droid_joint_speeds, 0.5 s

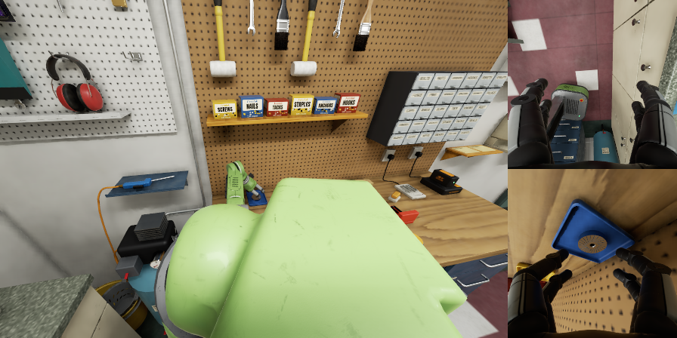R joints 81 41 31 25 1 -88 -15, 89 -887 65, -35 -44 -83, 79 -62 0, 69, tips 19 -42 146, 18 43 146, -18 42 147, -18 -42 147. L joints 78 7 84 24 115 154 -135, 179 667 138, 0 0 -100, 99 15 0, 126, tips 18 74 147, 18 -74 147, -18 -74 147, -18 74 147. Torso joints 712. Base. Head -86 31. Camera 38 -90 702, 6 -85 -52, -100 -7 0

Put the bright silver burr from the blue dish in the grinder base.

[0.05, 0.27, -0.37, -0.15, -0.14, 0.31, -0.04, 0.46, 0.000, 0.000, 0.000, 0.000, 0.000, 0.000, 0.000, 0.000, 0.000, 0.000, 0.000, 0.000, 0.00, 0.00, 0.00, 0.00, 0.00, 0.00, 0.00, 0.00, 0.000, 0.000, 0.000, 0.000, 0.000, 0.000, 0.000, 0.000, 0.000, 0.000, 0.000, 0.000, 0.000, 0.000, 0.000, 0.000, 0.00, 0.00]
